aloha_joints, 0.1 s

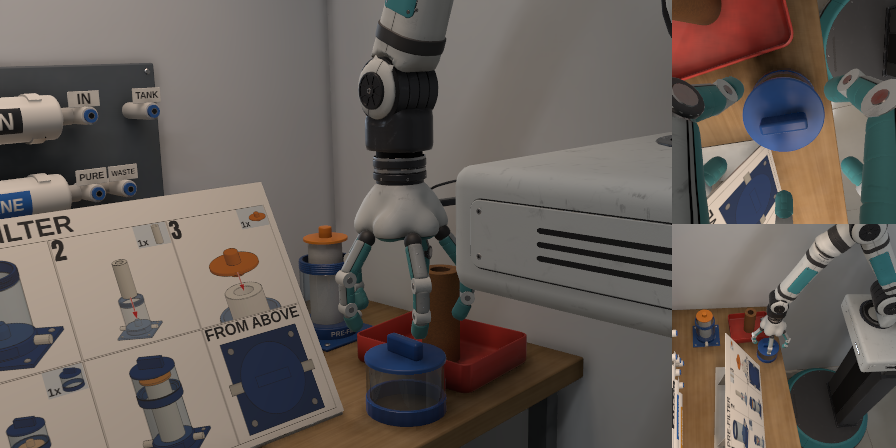R joints 4 29 128 -1 23 -119, 457 -31 127, 0 0 -100, -42 91 0, 112, tips 0 -64 147, 61 -20 146, 37 52 147, -37 52 147, -60 -20 146. Torso joints 840. Camera -154 575 403, 75 -63 -20, -65 -76 -4
[0.078, 0.505, 2.240, -0.010, 0.394, -2.073, 0.71, 0.000, -0.064, 0.147, 0.061, -0.020, 0.146, 0.037, 0.052, 0.147, -0.037, 0.052, 0.147, -0.060, -0.020, 0.146, 0.840]

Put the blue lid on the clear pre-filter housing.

[0.082, 0.535, 2.231, -0.010, 0.375, -2.076, 0.70, 0.000, -0.064, 0.147, 0.059, -0.019, 0.146, 0.036, 0.051, 0.147, -0.036, 0.051, 0.147, -0.058, -0.019, 0.146, 0.840]
